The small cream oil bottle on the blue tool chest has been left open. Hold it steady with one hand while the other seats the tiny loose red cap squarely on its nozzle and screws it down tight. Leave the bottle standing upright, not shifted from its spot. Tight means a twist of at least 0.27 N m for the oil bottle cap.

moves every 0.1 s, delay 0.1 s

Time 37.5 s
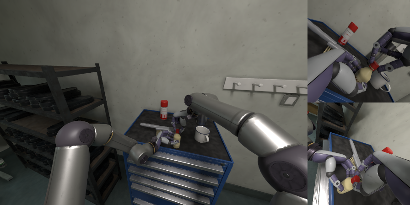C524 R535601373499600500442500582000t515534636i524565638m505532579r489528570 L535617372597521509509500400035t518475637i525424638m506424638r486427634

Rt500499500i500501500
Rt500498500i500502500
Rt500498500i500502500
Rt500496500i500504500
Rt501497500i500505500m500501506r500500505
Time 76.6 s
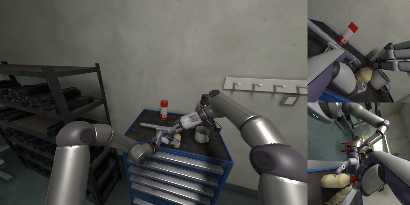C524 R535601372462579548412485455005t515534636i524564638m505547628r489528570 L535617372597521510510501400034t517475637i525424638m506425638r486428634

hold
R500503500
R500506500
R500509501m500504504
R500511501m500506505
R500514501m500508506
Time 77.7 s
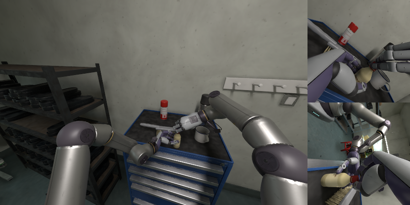C524 R535602372461577551412486455005t515534636i524564638m506547626r489528570 L535617372597521510510501400034t517475637i525424638m506425638r486427634

hold
hold
R500522501496505499500
R499522501496510500500
R499522501497511500500
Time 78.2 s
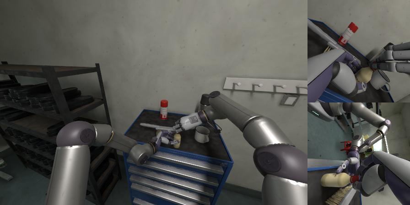C524 R535602372463577552411486457005t515534636i524564638m506548626r489528570 L535617372597521510510501400034t517475637i525424638m505425638r486427634

R499522500497511499500
R499522500496511499500
R499521501496511499500
R499521501497512499500
R499521501497512500500
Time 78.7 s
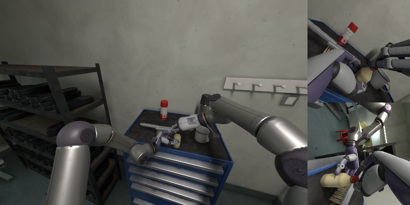C524 R535602373475577558404485478005t513534636i523563637m506548626r489528570 L535617372597521509509501400034t517475637i525424638m505425638r486427634

R500521500497512500500
R500521500497511500500
R500521501497508500500
R500521501497506499500
R500521500497505499500m500497501
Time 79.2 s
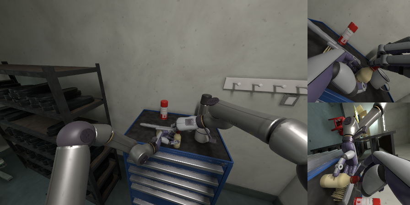C524 R535602373486577563401484497005t511534636i523562637m506549625r489528570 L535617372597521509509501400034t517475637i525424638m505424638r486427634

R500520500497504500500m500494500
R501520500496503500500m500494500
R501520500496504500500m500494499
R500520500497507500500m500495500
R500519500497509500500
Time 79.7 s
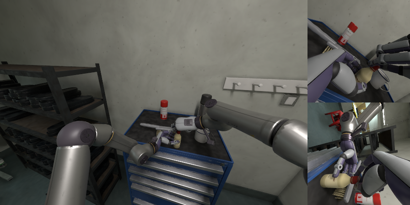C524 R535602373491577563401484506002t511533636i523560636m505544622r489528570 L535617372597521509509501400034t517475637i525425638m506425638r486427634

R500519500497506500500
hold
L499504501
hold
R500519499497501501500
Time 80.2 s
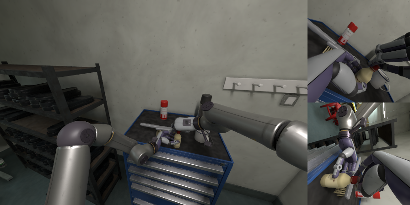C524 R535603373498577563402485514001t510533636i523560636m506542621r489528570 L535617372597521509509501400034t517475637i525425638m506425638r486427634

R500519499497505501500
R499519500497509501500
R499519500497510501500
R499519499498510501500
hold
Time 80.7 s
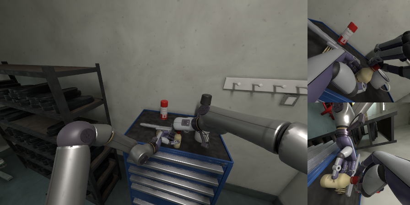C524 R535603373504578563404485525001t510533636i523559636m505542620r489528570 L535617372597521509509501400034t517475637i525425638m506425638r486427634

R499518498497502501500
hold
R499518498
R499517498t508523493i499481491m500503503
R500512498497497500500t503508498i500494497m500502502
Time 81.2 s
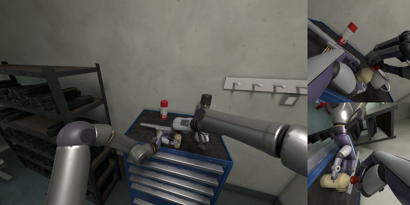C524 R535603373508577563406484531000t510533636i523558636m505541620r489528570 L535617372597521509509501400034t517476637i525425638m505425638r486427634

R500507498497495500500t500499500i500501500m500499500 Li500517494m500510496r499504499
R500501498498494501500t500498500m500499500
R500497499499495501500t500498500i500500499
R501495500500496500500t500498500i500500499
R500494500500497500500t502495500i500506500m500498495r500500506
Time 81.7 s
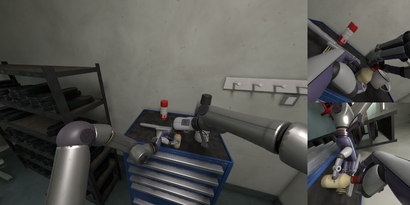C524 R535602373503579562404485524004t510531636i524563637m505541620r489528570 L535617372597521509509501400034t517476637i525425638m506425638r486428634

Rt505495501i501510501m500496491r500501510
R500499500t505498501i501511501m500496488r500501510
Ri501506501m500497487r500502510
Ri500501501m500499493r500502508
R500500500t501501500m500500495
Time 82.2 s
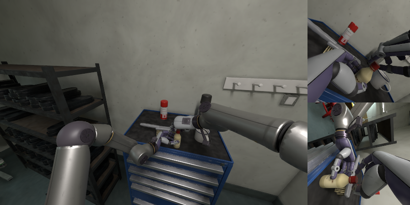C524 R535601373501579562404485521012t515527636i525575638m505537606r489529582 L535617372597520509509501400034t517476637i525425638m505425638r486428634

Rm500500496r500501503
R500500500500499500500t501500500m500500496 Li500518495r499504499
R501500500500495500500
R501500500500490500500
R502501499500486500500
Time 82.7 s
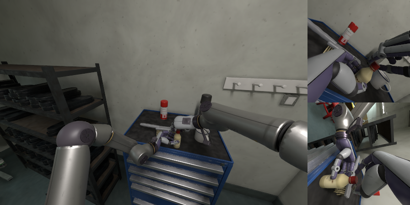C524 R535601373499579562403485518011t516528637i524574639m505536599r489531588 L535617372597520509509501400034t517476637i525425638m506425638r486428634

R503501499500483500500
R503501500500481500500
R503501500500480500500
R503501500499480499500
R502501500499480499500
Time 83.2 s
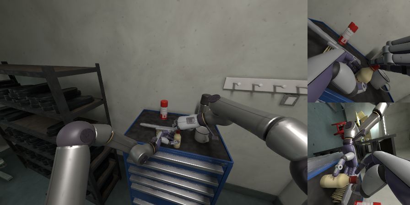C524 R535601372480578559402485486011t516528637i524574638m506536599r489531588 L535617372597520509510501400034t517476637i525425638m506425638r486428634

R502502500499483500500
R502501500500486500500 Li500518495r499504499
R501501500500489500500 Li500518495r499504499
R501501501499493500500 Li500518495r499504499
R500500501499497500500 Li500518494r499504499
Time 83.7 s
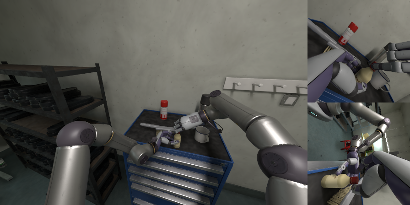C524 R535601371463579550411485457011t516528637i524574638m506536599r489531588 L535617372597520510510501400034t517476637i525425638m505425638r486428634

R500500500500499500500 Li500518494r499504499
R500500500 Li500518494r499504499
Li500517495r499504499
Rt500502500i499496499 Li500517495r499504499
Rt500504500i499494499 Li500517495r499504499
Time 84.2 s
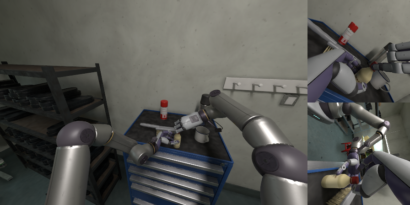C524 R535601371462579548412485455011t516528637i524574638m505536599r489531588 L535617372597520509510501400034t517476637i525425638m505425638r486428634

Rt500504500 Li500517495r499504499
Rt500504500i500496500 Li500517495r499504499
Rt500499500i500497500 Li500517495r499504499
Ri500497500 Li500517495r499504499
Ri500497500 Li500517495r499504499
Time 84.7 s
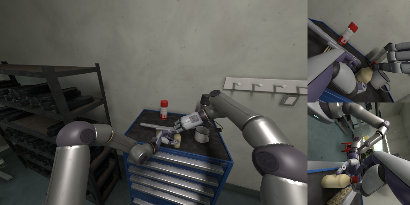C524 R536601371462579548412485455004t516531637i524567638m505536599r489531588 L535617372597520509510501400034t517476637i525425638m506425638r486428634

Ri499497500 Li500517495r499504499
Ri499496500 Li500517495r499504499
Rt501511498i499491497m500499498r500499498 Li500517495r499504499
R500501501t502519495i499484493m500498495r500498495 Li500517495r499504499
Rt501515496i499488494m500498495 Li500517495r499504499
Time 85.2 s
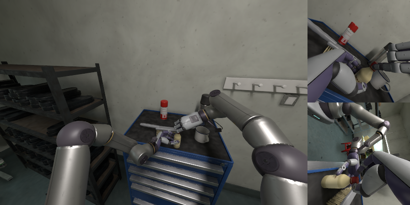C524 R535601371462579548412485455003t516531637i523563638m506536598r489530588 L535617372597520509510501400034t517476637i525425638m505425638r486428634

Rt501515496i499486494m500498495r500499495 Li500517495r499504499
Rt502518495i499483493m500498495r500499495 Li500517495r499504499
Rt502521494i498480492m500498495r500499495 Li500517495r499504499
Rt503524492i498477489m500498495r500499495 Li500517495r499504499
Rt503526491i498474487m500499495r500499495 Li500517495r499504499
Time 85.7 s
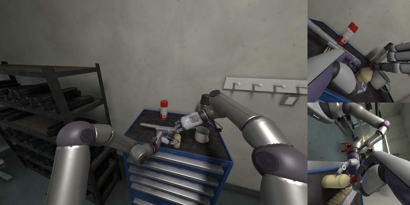C524 R535601371462579548412485455000t516533636i523563637m506533590r489528579 L535617372597520510510501400034t517476637i525425638m506425638r486428634

Rt504529489i498471485m500499495r500499495 Li500517495r499504499
Rt504530488i498470484m500499495r500500495 Li500517495r499504499
Rm500499505 Li500517495r499504499
Rm500503510 Li500518495r499504499
Rm500504510 Li500518495r499504499
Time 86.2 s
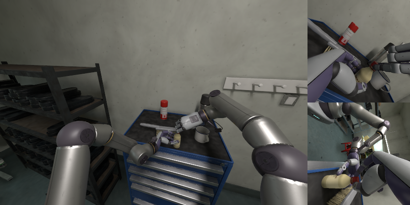C524 R535601371462579548412485455000t515534636i523562637m505531584r489527572 L534617372597520510510500400034t517475637i525425638m506425638r486428634

Rm500504510 Li500518495r499504499
Rm500505510 Li500518495r499504499
Rm500506510 Li500518495r499504499
Rm500505509 Li500518495r499504499
Rm500502506 Li500518495r499504499
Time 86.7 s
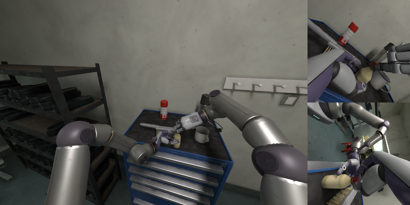C524 R535601371462579548412485455000t515534636i523562637m506538601r489527571 L534617372597520510510500400034t517475637i525425638m506425638r486429634

Li500518495r499504499
Li500518495r499504499
Li500518495r499504499
Li500518495r499504499
Li500518495r499504499
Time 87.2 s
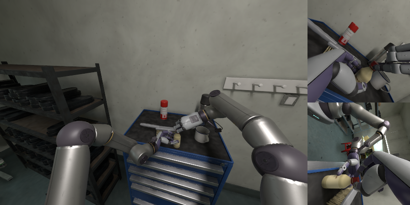C524 R535601371462579548412485455000t514534636i523561637m506540607r489527571 L534617372597520510510500400034t517475637i525424638m506425638r486429634

Rm500498502 Li500518495r499504499
Rm500501505 Li500518495r499504499
Rm500502505 Li500518495r499504499
Rm500503506 Li500518495r499504499
Rm500502505 Li500518495r499504499
Rm500502505 Li500518495r499504499
Rm500502504 Li500518495r499504499
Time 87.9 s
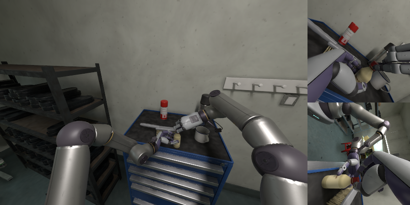C524 R535601371462579548412485455001t514534636i523561637m505542616r489527571 L534617372597520510510500400034t517475637i525424638m506425638r486429634

Li500518495r499504499
Li500518495r499504499
Li500518495r499504499
Li500518495r499504499
Li500518495r499504499
Li500518495r499504499
Rm500501504 Lt498469491i500518495r499504499
Li500518495r499504499
Rm500502504 Li500518495r499504499
Rm500502504 Lt498469490i500518494r499504499
Rm500502504 Li500518495r499504499
Rm500502504 Li500518495r499504499
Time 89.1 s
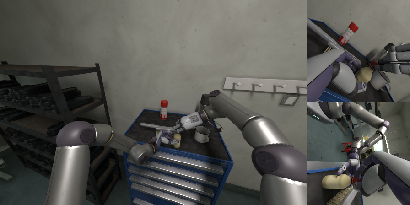C524 R535601371462579548412485455003t514534636i523561637m506547625r489527571 L534617372597520510510500400034t517475637i525424638m505425638r486429634

Rm500503504 Li500519495r499504499
Rm500503504 Li500519494r499504499
Rm500505505 Li500519494r499504499
Rm500506505 Li500519494r499504499
Rm500508506 Li500519494r499504499
Rm500510507 Lt497470490i500519494r499504499
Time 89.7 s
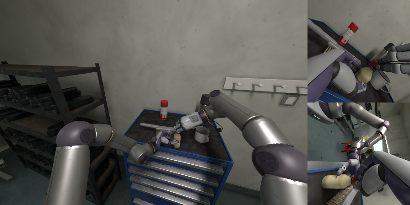C524 R536601371462579548412485455003t514534636i523561637m505547627r489527571 L534617372597520510510500400034t517475637i525424638m506425638r486429634

Rm500511507 Li500519495m500511496r499504499
Rm500512507 Li500518495r499504499
R499503501 Li500518494r499504499
R499506501 Li500519494r499504499
R500509501 Li500519494r499504499
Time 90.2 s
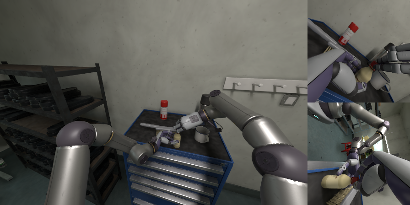C524 R535601371462579549412485455004t515534636i523561637m505550628r489527571 L534617372597520510510500400034t517475637i525424638m506425638r486429634

R500512501m500499502 Li500519495r499504499
R499514502m500497501 Li500518495r499504499
R499517503m500496501 Li500518495r499504499
R499519503m500496501 Li500519494r499504499
R499521503m500498502 Li500519494m500511495r499504499
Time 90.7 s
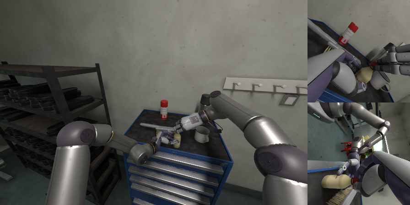C524 R535602371461578550412485455004t514532636i523559636m506547627r489527571 L535617372597520510510501400034t517474637i525424638m505425638r486428634

R499522503m500500503 Li500519494r499504499
Li500519494r499504499
Li500519495r499504499
R499522505 Li500518495r499504499
Li500518495r499504499
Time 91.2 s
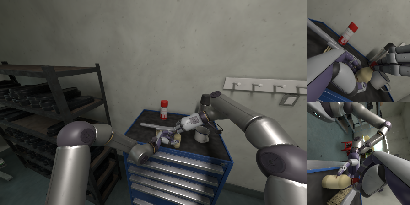C524 R535602371462577551412486455004t514531636i523558636m505546626r489527571 L535617372597521510510501400034t517474637i525424638m505425638r486428634

Li500519495r499504499
Li500519495r499504499
R499524504 Li500519495r499504499
R499525504 Li500519495r499504499
Li500519495r499504499
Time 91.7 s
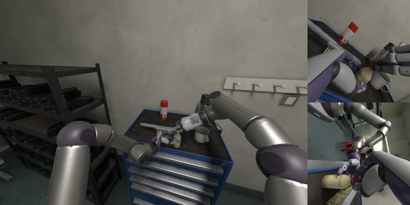C524 R535602371462577551412486455004t514531636i523558636m506545626r489527571 L535617373597521510510501400034t517474637i525424638m505424638r486428634

R500526505 Li500519494r499504499
Li500519494r499504499
R499526505 Li500519494r499504499
Li500519495r499504499
Li500519495r499504499
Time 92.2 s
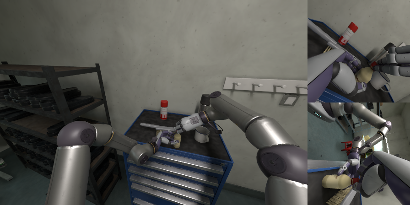C524 R536602371462577551412487455004t514531636i523558636m506545625r489527571 L535617373597521510510501400034t516474637i525424638m505424638r486428634

R499526505496501500500 Lt499470491i500519495r499504499
R499526505496505500500 Li500519494r499504499
R498526504496509500500 Li500519494r499504499
R498526504496512500500 Li500519494r499504499
R498526504496513500500 Li500519494r499504499
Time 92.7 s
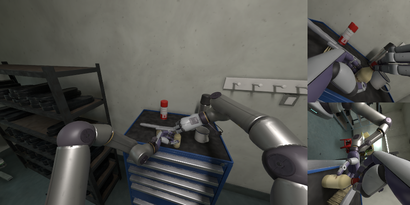C524 R535602371466577554409486462004t513531636i523558636m506545625r489527571 L535617373597521510510501400034t517474637i525424638m506424638r486428634

R498526504496512500500 Li500519494r499504499
R498525504496512500500m500509507 Li500519494r499504499
R498525504496513500500m500511508 Li500519494r499504499
R499525504497513501500m500511508 Li500519494r499504499
R498524504497512501500m500511508 Li500519495r499505499
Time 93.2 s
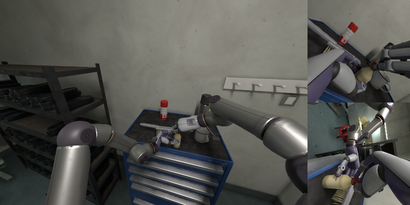C524 R535602371480578560402486485003t510531636i523557635m505543622r489527571 L535617373597521509509501400034t517474637i525424638m505424638r486428634

R498523504497512501500 Li500519495r499505499
R499523504498509500500m500511508 Li500519494r499505498
R500523504498506500500 Li500520494r499505498
R500522505498504500500 Li500520494r499505498
R500522505498504500500 Li500520494r499504499
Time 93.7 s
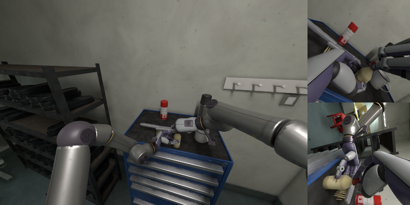C524 R535603371490578562401485503002t508532635i523556634m505544619r489527571 L535617373597521509509501400034t516474637i525424638m505424638r486428634

R499522505498504500500 Li500520494r499504499
R499521505498504500500 Li500520494r499503499
Li500520494r499504499
Li500520494r499504499
Li500520494r499504499
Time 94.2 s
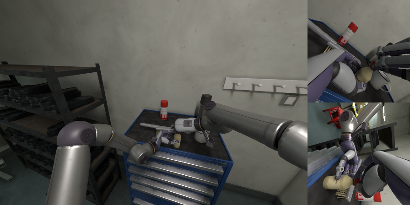C524 R534603371494578563402485510002t507532635i523555634m505545619r489527571 L535617373597520509510501400034t517474637i525423638m505424638r486428634

R500521504 Li500520494r499504499
R500520504t510524493i499483491m500500501 Li500520494r499504499
R501515504498497500500t503508498i499494497 Lt500471491i500520494r499504499
R501508505498495500500t500499500i500501500m500500501 Li500520494r499504499
R500497504499494500500t500496501i501505502 Lt498472491i500521494r499503499
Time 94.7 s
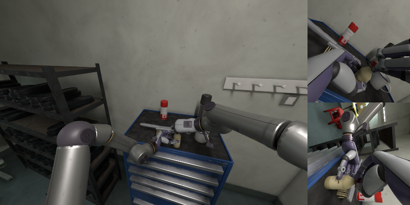C524 R535605371494578562401485509000t508534635i523552632m505542617r489527571 L534617373597520510510500400034t518473637i525422638m505424638r486428634

R500492503499495500500t500495500i501506502 Li499522494r499503499
R501491502500496500500t500496500i501505501 Li499522494r498503499
R501492501500497500500t502495500i501512502m500498495r500500505 Li499522494r498502499
R501496501t506497501i502516503m500495491r500501510 Li500521494r498502500
Rt507499501i502517503m500494486r500502510 Li500520494r498502500
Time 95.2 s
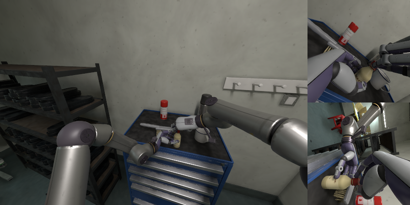C524 R534601372488579560401485500008t508528635i523561635m505543618r489527572 L535617372597520510510501400034t517473637i525423638m506424638r486428633

Ri501508502m500496491r500502510 Li500520494r498502500
Rt503501501i500502501m500497491r500502507 Li500520494r498503499
Rm500499494r500501505 Li500520494r498503499
Rm500499495 Li500520494r498502500
R500500500500499500500t501501500 Li500520494r498502500
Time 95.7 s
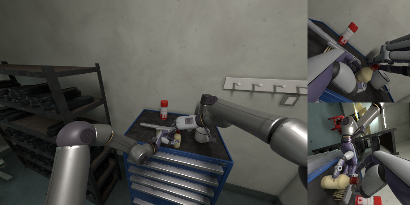C524 R535601372488579560401485500013t516527637i525575638m506537601r489530587 L535617372597521510510501400034t517474637i525424638m506424638r486428633

R501500500500495500500r500501501 Li500520494r498502500
R502500501500489500500m500500499 Li500520494r498503499
R502500501500484500500 Li500520494r498503499
R503501501500481500500 Li500520494r498502500
R502501501500482500500 Li500520494r498502500
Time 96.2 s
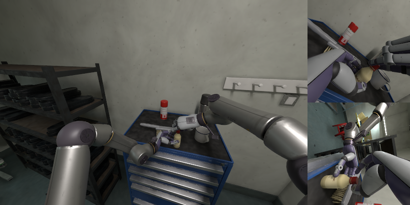C524 R535601372479579558402485485012t516527637i525575638m505536599r489531588 L535617372597521510510501400034t517474637i525424638m505424638r486428633

R502501502500484500500 Li500520494r498502500
R502500501500487500500 Li500520494r498503499
R501501501500491500500 Li500520494r498503499
Lt499471490i500520494r498502500
Li500520494r498502500
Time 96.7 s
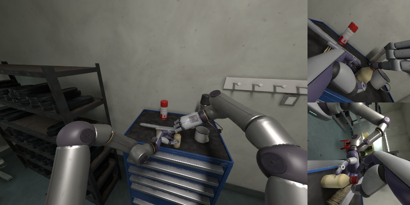C524 R535601372464579550410486459012t516527637i525575638m506536598r489531588 L535617372597521510510501400034t517474637i525424638m506424638r486428633

Li500519494m500511496r498502500
Li500519494r498502500
R501500500t500503500i500498500 Li500519494r498502500
Rt500505500i500496500 Li500519494r498502499
Rt500505500i500496500 Li500519494r498503499
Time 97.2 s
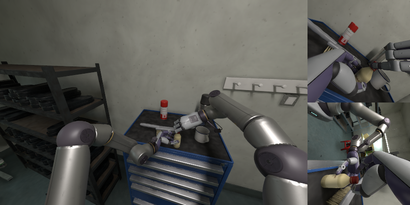C524 R535601372464579550410485458011t517528637i525574638m506536598r489531588 L535617372597521510510501400034t517474637i525424638m505424638r486428634

Rt500505500i500496500 Li500519494r498502500
Rt500499500i500496500 Li500519494r498501500
R500500501i500496500 Li500519494r498502500
Ri500496500 Li500519494r498502500
Ri500496500 Li500519494r498502500
